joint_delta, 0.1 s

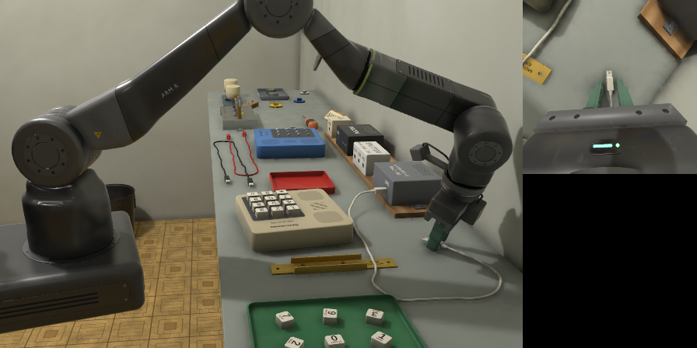R joints 21 64 46 22 76 -148, 682 -212 819, 4 38 -92, 85 47 23, 25. Torso joints 413. Base. Camera 109 -931 1242, 30 90 -33, 95 -32 0

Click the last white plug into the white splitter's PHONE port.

R500502498500500500475 B500500500
